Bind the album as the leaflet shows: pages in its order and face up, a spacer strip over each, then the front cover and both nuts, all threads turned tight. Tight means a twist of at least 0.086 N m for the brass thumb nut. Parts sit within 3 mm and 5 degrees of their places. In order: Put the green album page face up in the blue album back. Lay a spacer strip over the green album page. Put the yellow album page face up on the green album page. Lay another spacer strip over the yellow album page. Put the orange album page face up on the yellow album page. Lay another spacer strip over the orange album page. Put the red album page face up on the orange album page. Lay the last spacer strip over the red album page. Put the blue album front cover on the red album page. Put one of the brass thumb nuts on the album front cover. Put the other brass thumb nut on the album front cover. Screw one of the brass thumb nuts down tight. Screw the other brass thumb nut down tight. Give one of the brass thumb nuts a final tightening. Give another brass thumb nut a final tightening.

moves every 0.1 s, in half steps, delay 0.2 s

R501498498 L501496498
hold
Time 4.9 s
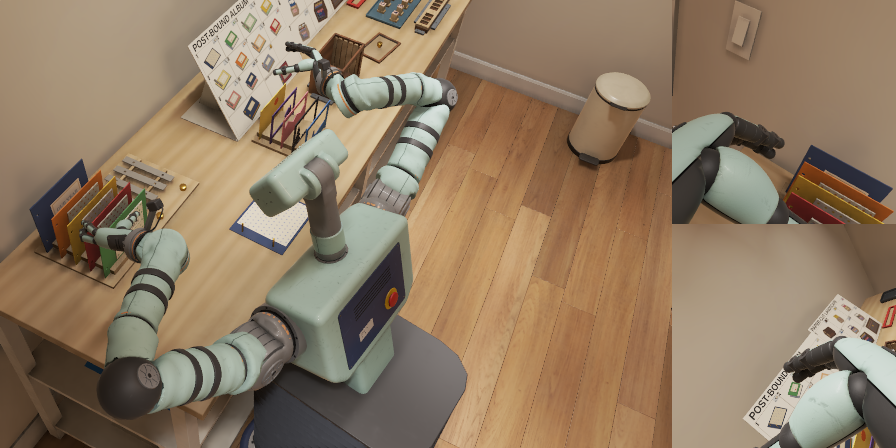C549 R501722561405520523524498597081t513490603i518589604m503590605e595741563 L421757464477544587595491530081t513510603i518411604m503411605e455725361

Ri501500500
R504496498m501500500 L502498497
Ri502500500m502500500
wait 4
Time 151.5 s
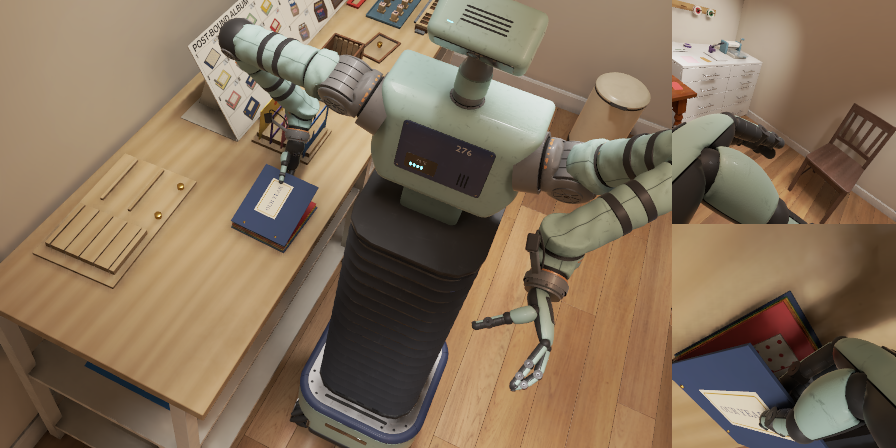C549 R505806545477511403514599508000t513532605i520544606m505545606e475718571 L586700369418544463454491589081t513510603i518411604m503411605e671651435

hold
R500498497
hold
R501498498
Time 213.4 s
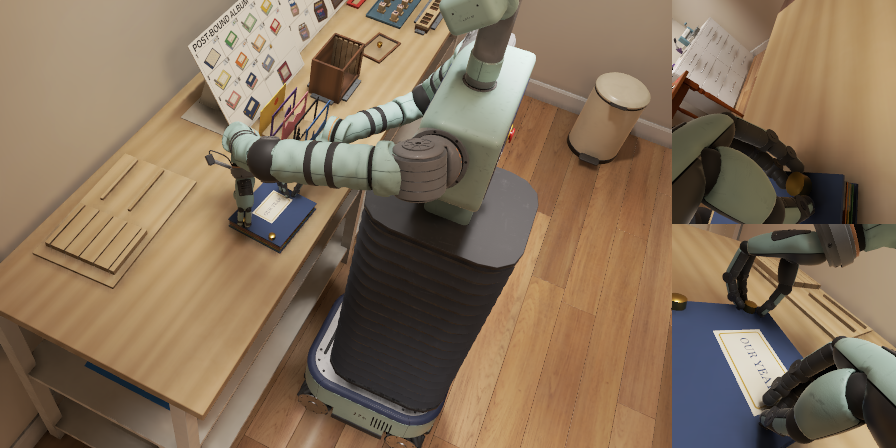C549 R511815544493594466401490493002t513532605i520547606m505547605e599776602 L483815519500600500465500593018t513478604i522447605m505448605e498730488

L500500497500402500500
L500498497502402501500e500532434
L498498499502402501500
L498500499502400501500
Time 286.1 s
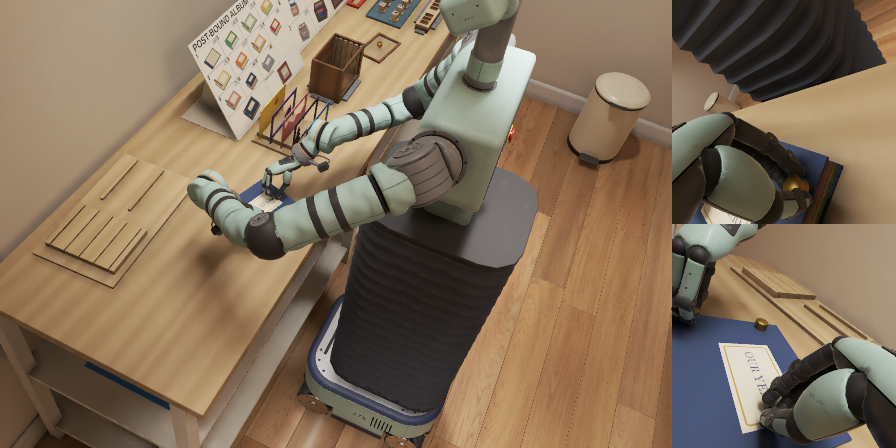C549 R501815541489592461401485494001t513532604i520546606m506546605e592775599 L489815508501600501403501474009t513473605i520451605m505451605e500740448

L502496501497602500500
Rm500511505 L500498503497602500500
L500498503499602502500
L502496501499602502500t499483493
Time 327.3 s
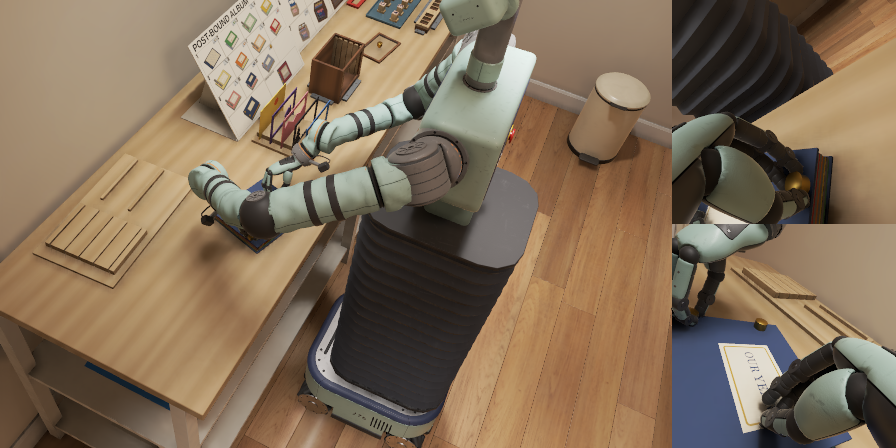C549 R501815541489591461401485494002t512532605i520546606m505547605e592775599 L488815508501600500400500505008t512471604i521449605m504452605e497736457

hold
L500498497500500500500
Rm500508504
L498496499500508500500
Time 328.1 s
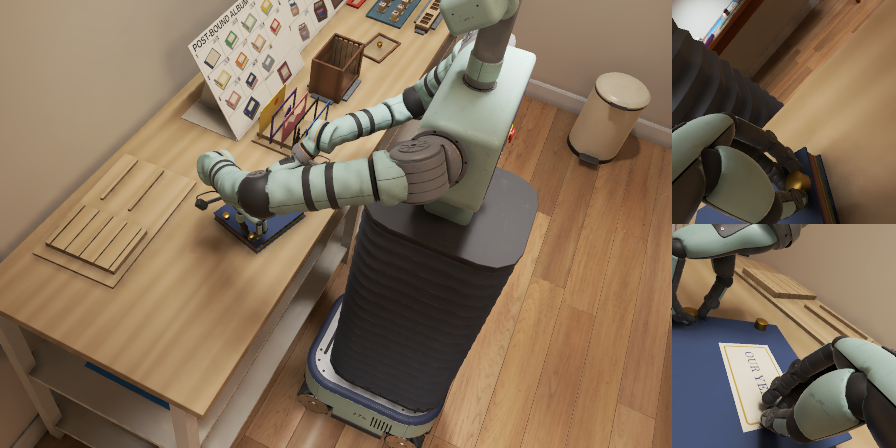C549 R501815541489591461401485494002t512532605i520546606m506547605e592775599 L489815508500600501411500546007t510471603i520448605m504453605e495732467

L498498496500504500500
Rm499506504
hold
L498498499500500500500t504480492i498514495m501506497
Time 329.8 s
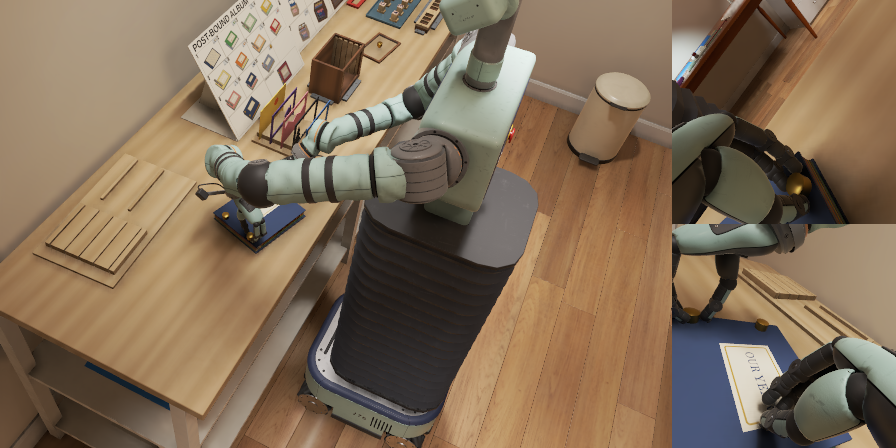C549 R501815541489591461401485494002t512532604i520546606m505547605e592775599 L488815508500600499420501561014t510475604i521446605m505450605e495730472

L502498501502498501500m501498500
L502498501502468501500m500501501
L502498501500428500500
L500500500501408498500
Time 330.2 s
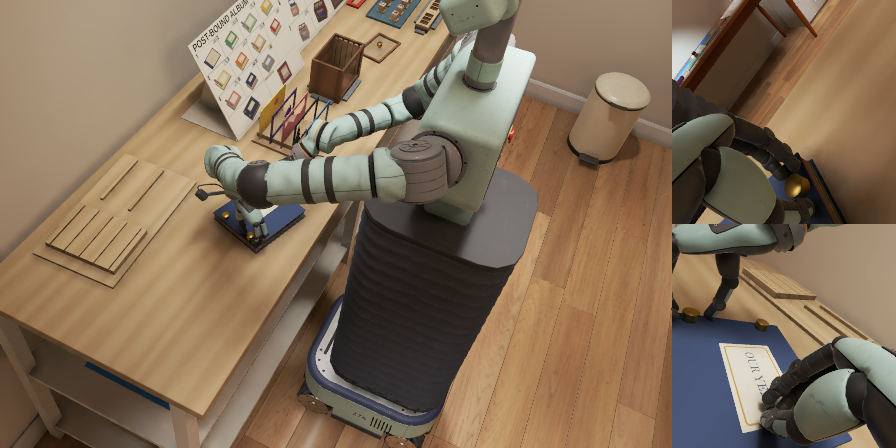C549 R501815541489591461401485494002t512532604i520546606m505546605e592775599 L488815508500600500420500560025t512479604i521443605m505441604e495730471

L498500499501404498500
L500498497500404500500
L501498498500404500500
L500498500503404500500
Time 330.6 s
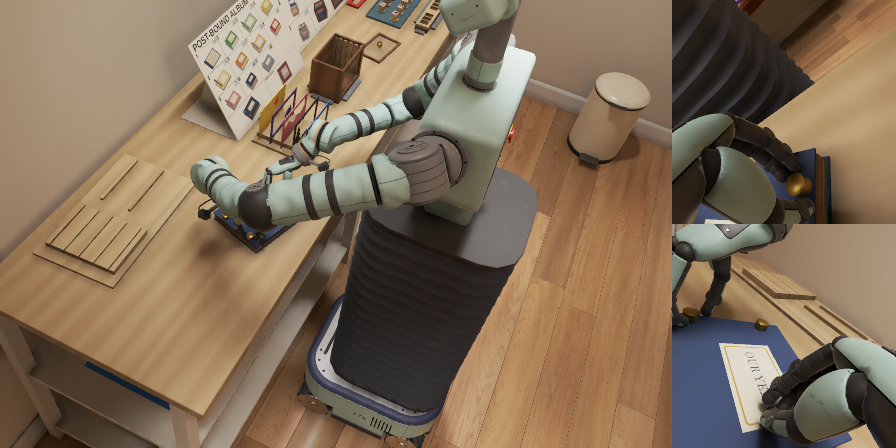C549 R501815541489591461401485494002t512532604i520546606m506547605e592775599 L488815508500600500400500502024t512479604i521443605m505442605e496735459

Rm499505503 L500498500503404500500
L500498500502404501500
L500498500502404501500
Rm500505504 L500498500503404500500e548518431
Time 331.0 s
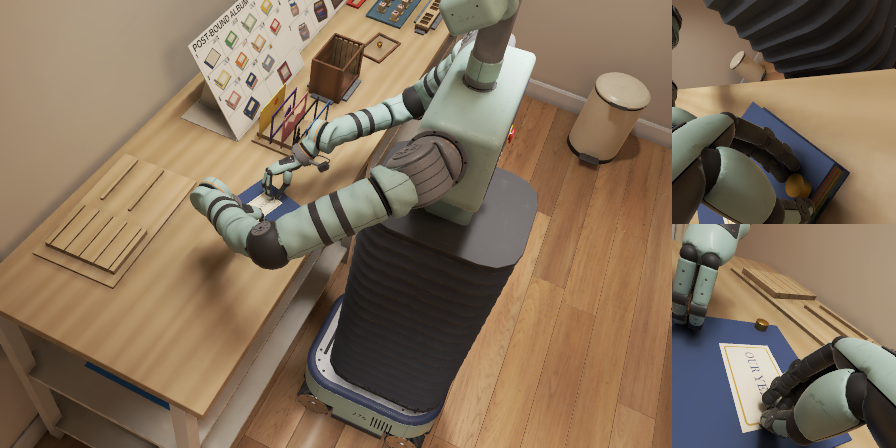C549 R501815541489591461401485494002t512532604i520546606m505547605e592775599 L488815508500600499424499435024t512479604i521443605m505442605e503740440

L502498501503406500500
Rt501500500 L502496504503436500500
L502496504504476501500
L499498502502494501500
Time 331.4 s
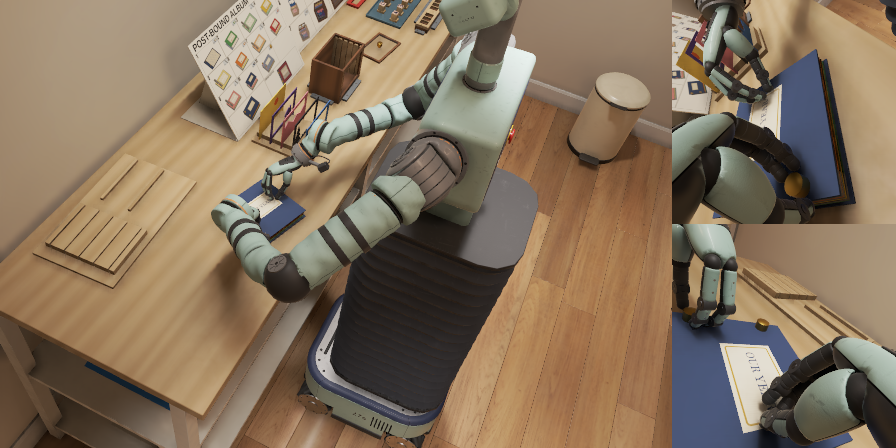C549 R501815541489591461401485494002t512532604i520546606m505547605e592776599 L488815508500600499487499401024t512479604i521443605m505442605e512743426

hold
hold
L502498501
Rm500506504 Lt500499501i499503500m500503500
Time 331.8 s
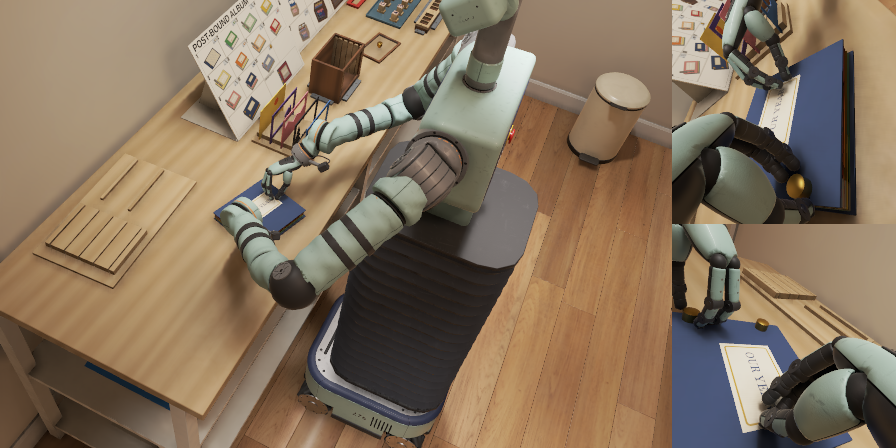C549 R501815541489591461401485494002t513532604i520546606m505546605e592776599 L488815508500600500498500400024t512479604i521443605m505442605e513744424

L502500501497500500500t500496501i499505500m500505500
Li500505500m500505500
Lt500495500i500505500m500505500
Lt500494500i500505500m500505500
Lt500498500i500505500m500505500
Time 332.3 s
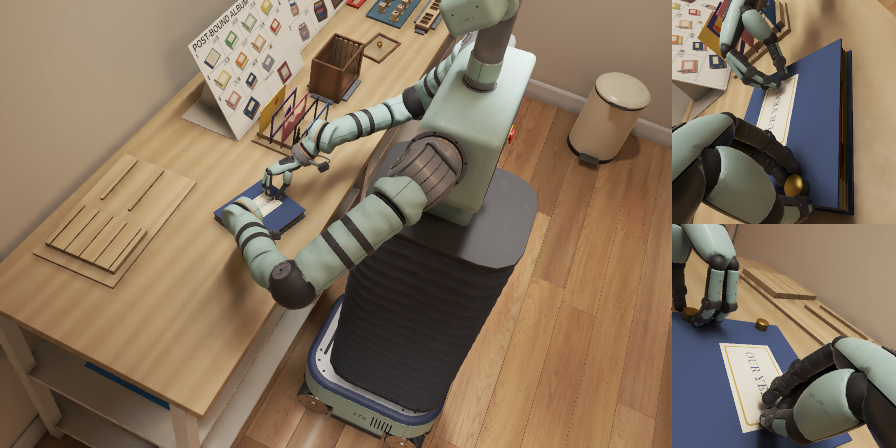C549 R501815541489591461401485494002t513532604i520546606m505547605e592776599 L488815508500600499498499400017t512476605i520447605m505446605e513744424

Lt500497500i500501500m500501500
Lt501489496i499504498m500504497
Lt502480493i498508497m500507496
Lt503475489i498511495m499511494
Lt504476490m499510495
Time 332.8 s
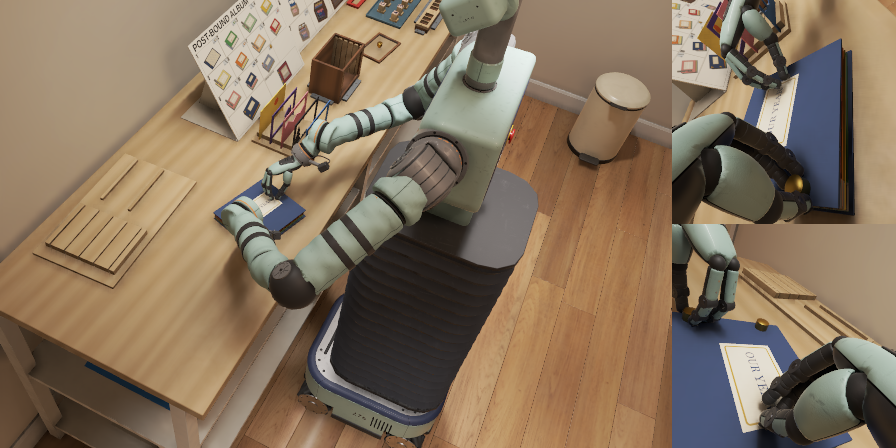C549 R501815541489591461401485494002t513532604i520546606m505547605e592776599 L488815508500600499498499400011t511473605i520450605m506450605e513744424

Li498512495m499511495
L499498502500506500500
L499498502500530500500
Rm500506504 L500498503500554500500t504480493i497510497m500509496
L500498503500566500500t503479491i497511496m500510495
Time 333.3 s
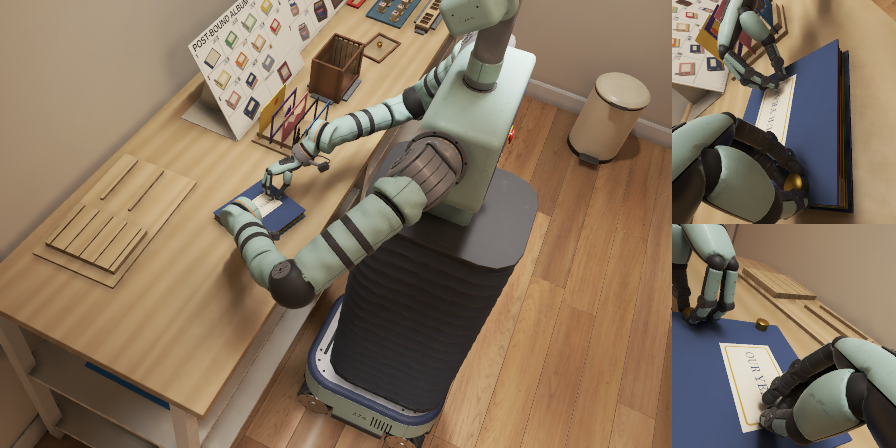C549 R501815541489591461401485494002t513532604i520546606m505547605e592776599 L488815508500600499493499400009t512472604i521450605m505450605e513744424

L500498503501564498500t500481492m500509496
L500498503501538498500t499478491i498512496
L502496501500512500500t497484494i499510497m501505498
Rm500507504 Lt496481493
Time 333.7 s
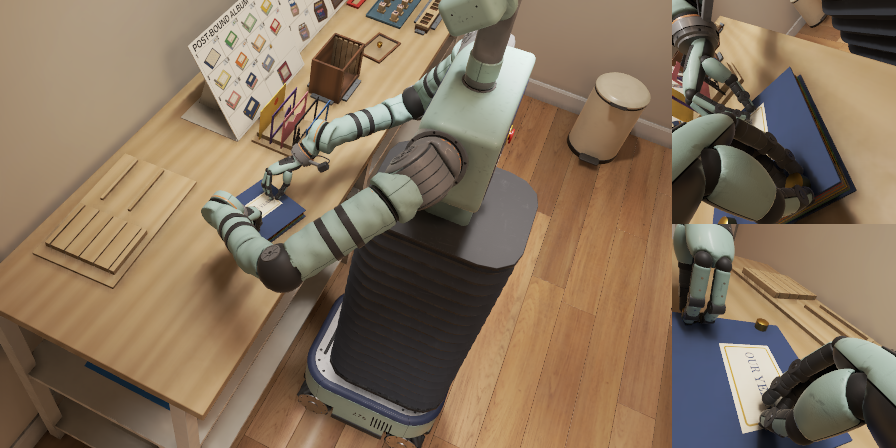C549 R501815541489591461401485494002t513532604i520546606m505546605e592776599 L488816508500600501449501414008t516472604i519450605m504453604e507742432

L502498501497502500500t496479492i498512496m500506497
Rm499508504 Lt496477491i498513495m500507496
Lt496477490
L502498501499504502500
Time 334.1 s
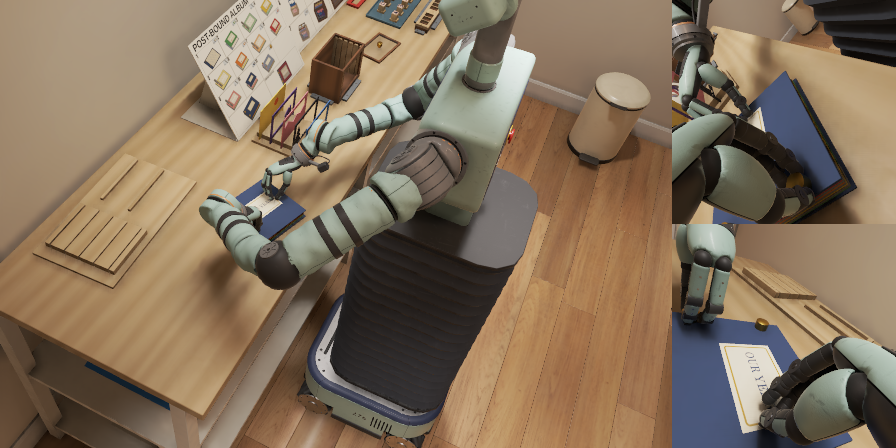C549 R501815541489591461401485494002t513532604i520546606m505546605e592776599 L488815508500600500448500415008t516472605i520450606m505453605e507742433

Rt499500500 L502498501499526502500t496477490
L503498500500546500500
Rm500507505 L502498501498536499500
hold
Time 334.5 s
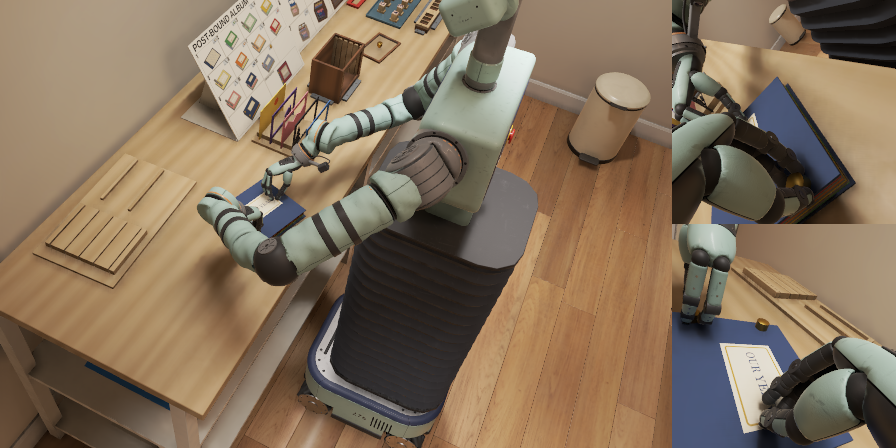C549 R501815541489591461401485494002t513532604i520546606m505547605e592776599 L488815508500600501433500425008t516472605i521450605m505452605e504741437

Lt495478490
hold
Rm500508505 Lt497483494i498509497m500506498
Lt499494498i499503499m500502499
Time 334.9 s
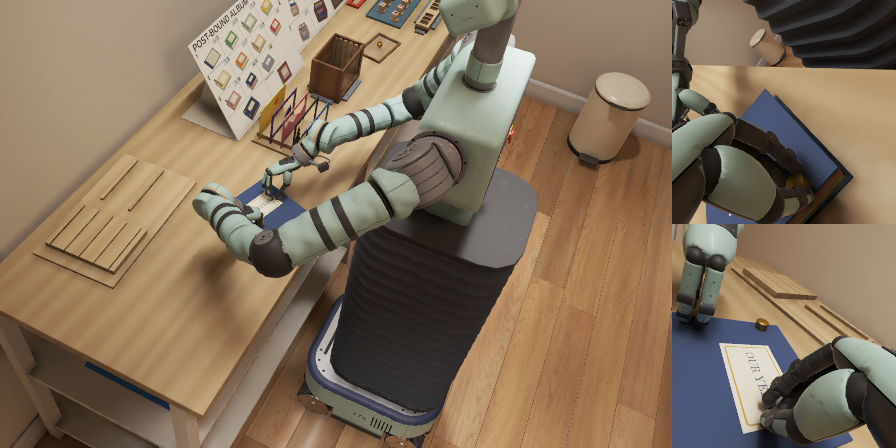C549 R501815541489591461401485494002t513532604i520546606m505546605e592776599 L488815508500600500429500429008t515472605i521450605m505452605e503740438

Lt501500500i500499500m500499500
Lt500501500i500498500m500498500
Rm501508505 L500496500t500502500i500498500m500498500
Li500497500m500498500
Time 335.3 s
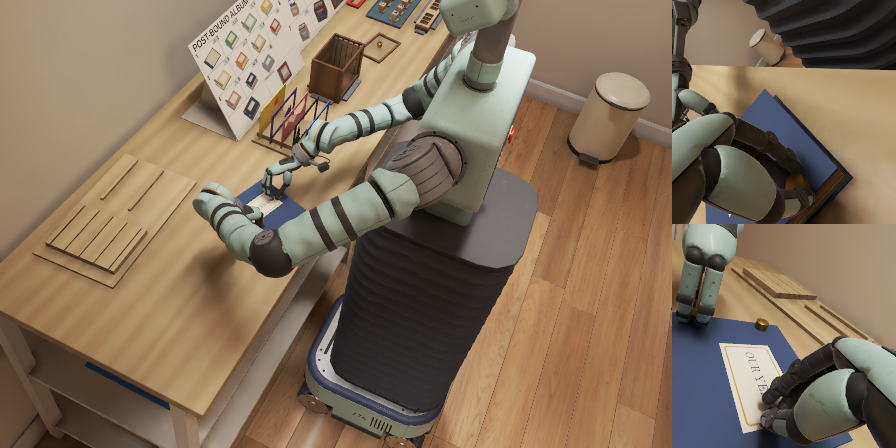C549 R501815541489591461401485494002t512532604i520546606m505547605e592776599 L488815508500600500429500430011t516474605i521449605m505451605e503740438

Lt499505500i500495500m500494500
Rm500508505 Lt498505500i500495500m500492500
Lt498504500i499496500
Lt498501500m500497500
L502498501500492500500i499500500
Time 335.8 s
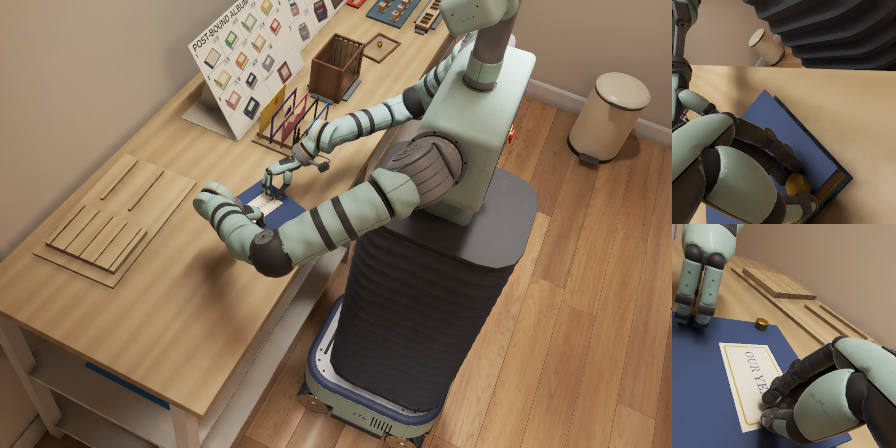C549 R501815541489591461401485494002t512532604i520546606m506547605e592776599 L488815508500600500429500430022t515478605i521443605m505444605e503740438

L502498501500458500500t499500500
L500500500500420500500
L498498499500402500500
Rm499509505 L500498500502406501500
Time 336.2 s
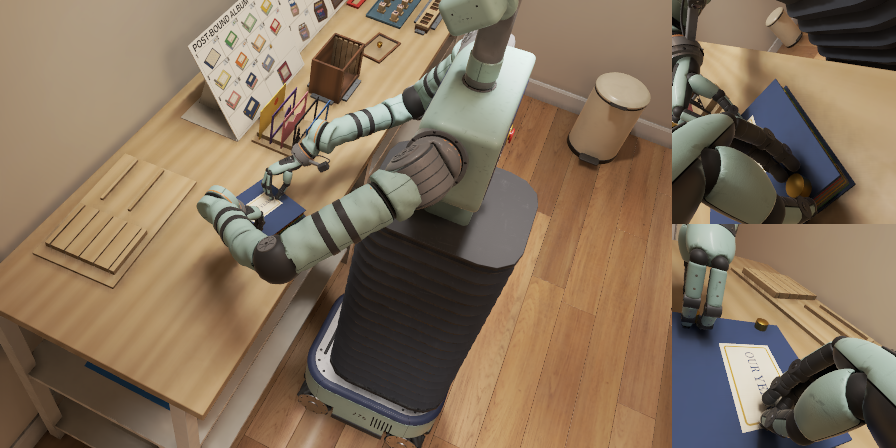C549 R501815541489591461401485494002t512532604i520546606m506546605e592776599 L488815508500600499446499416024t513479605i520443605m505442605e505741435

L502496501504442501500
L500496503
hold
L500500503500500500500
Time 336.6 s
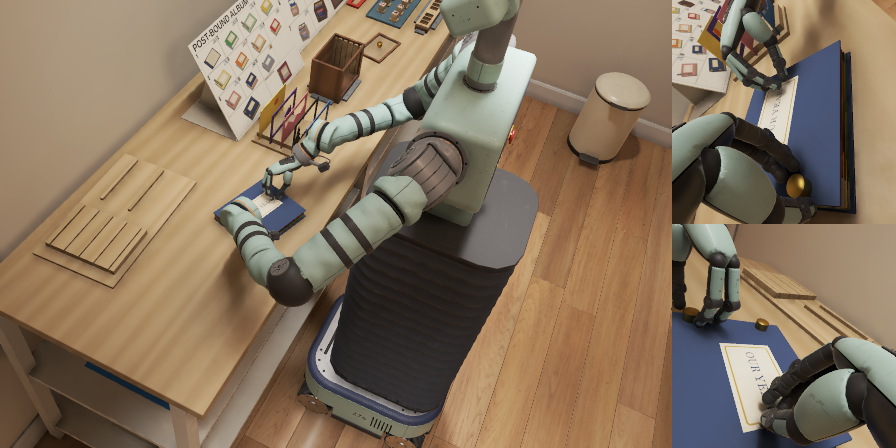C549 R501815541489591461401485494002t512532604i520546606m505547605e592776599 L488815508500600500498500400024t513479605i520443605m505442605e512742424

hold
R503520502
L499498502
R503518502m500508504
hold
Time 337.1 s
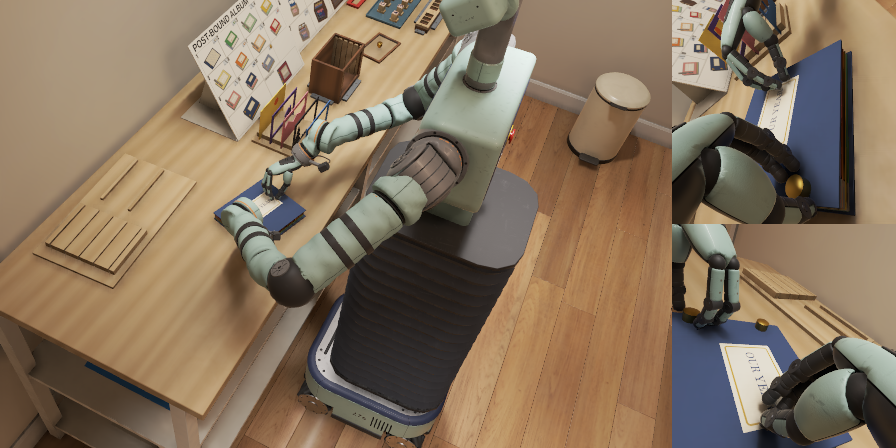C549 R501815541489591461401485494002t512532604i520546606m505547605e592776599 L488815508500600500498500400024t513479605i520443605m505442605e512742424

L497498500497500500500t499497500i500502500m501501500
Lt499494500i500505500m501505500
L500498500500500500500i500505500
Lt500494500i500505500m500505500
Rm501507505 Lt500494500i500506500m500505500
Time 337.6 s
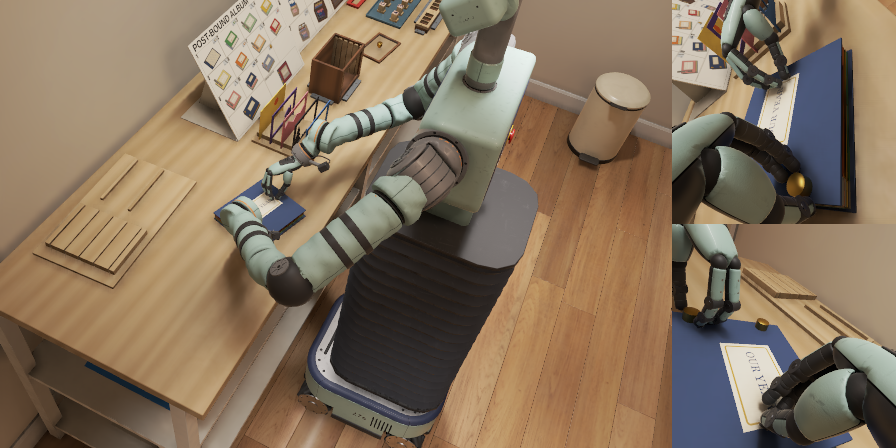C549 R501815541489591461401485494002t512532604i520546606m505547605e592776599 L488815508500600499498499400020t513477605i520445605m506443605e512742424

Rt501500500 Lt500499500i500501500m500505500
Lt500500499m500505500
Lt501490497i499506498m499503498
Lt502481494i498510497m499505497
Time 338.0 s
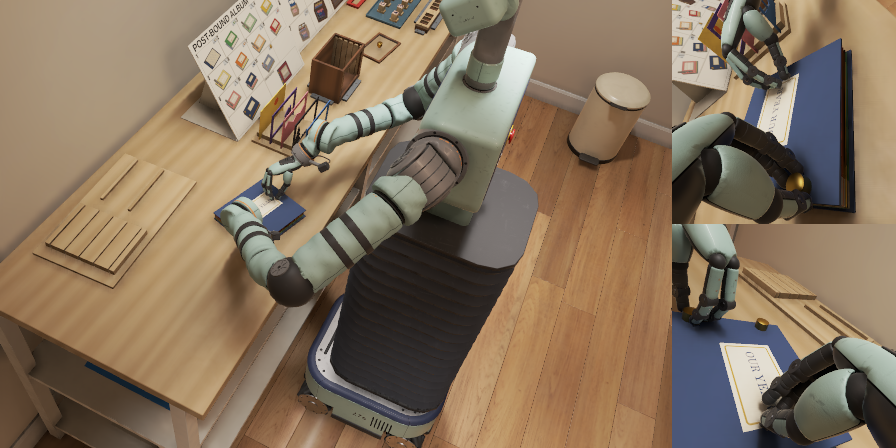C549 R501815541489591461401485494002t513532604i520546606m506547605e592776599 L488815508500600500498500400013t512474605i520448606m506450606e512742424

Rm500507505 Lt502479493m499506496
Lt502481493i498510497
Rt499500500m499508504
L500498503500502500500i498511496m500506497
L500498503500528500500t502481493
L500498503498560499500
